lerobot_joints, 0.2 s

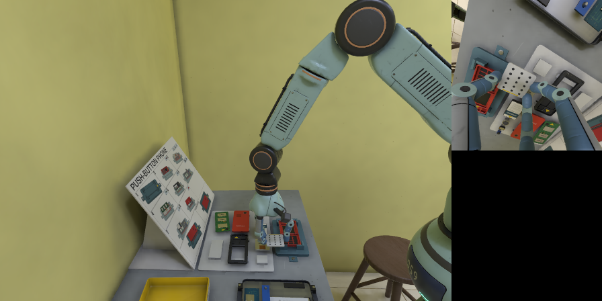R joints 14 31 113 5 28 -18, 422 -109 58, 0 0 -100, 100 0 0, 39, tips 0 -54 148, 12 8 147, -12 8 147. Torso joints 268. Base. Camera 449 570 573, 11 -93 -34, -99 -9 -6
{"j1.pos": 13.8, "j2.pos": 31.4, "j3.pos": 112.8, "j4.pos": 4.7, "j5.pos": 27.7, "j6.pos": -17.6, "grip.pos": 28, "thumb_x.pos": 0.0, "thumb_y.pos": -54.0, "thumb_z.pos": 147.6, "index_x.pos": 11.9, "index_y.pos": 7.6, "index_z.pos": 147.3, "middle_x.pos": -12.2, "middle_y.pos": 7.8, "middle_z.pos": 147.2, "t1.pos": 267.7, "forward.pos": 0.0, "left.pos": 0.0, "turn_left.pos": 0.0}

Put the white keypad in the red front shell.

{"j1.pos": 18.7, "j2.pos": 29.9, "j3.pos": 116.8, "j4.pos": 7.2, "j5.pos": 26.1, "j6.pos": -24.3, "grip.pos": 17, "thumb_x.pos": 0.0, "thumb_y.pos": -50.4, "thumb_z.pos": 147.6, "index_x.pos": 11.8, "index_y.pos": 5.5, "index_z.pos": 146.7, "middle_x.pos": -12.7, "middle_y.pos": 5.7, "middle_z.pos": 146.9, "t1.pos": 267.7, "forward.pos": 0.0, "left.pos": 0.0, "turn_left.pos": 0.0}
